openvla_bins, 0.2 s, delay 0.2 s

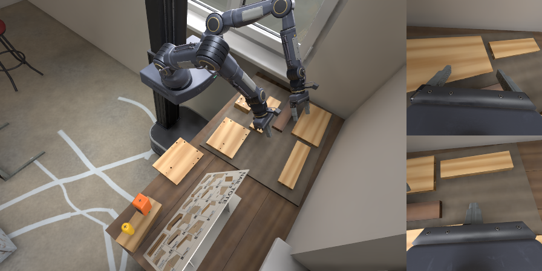R 321 -5 1077, 42 75 51, -59 66 -48, 0. L 522 -107 1173, 25 93 27, -77 36 -53, 108. Base. Camera 970, 9 -53 -84

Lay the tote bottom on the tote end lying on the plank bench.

170 128 134 128 128 128 0 163 112 141 137 118 116 254 128 128 128
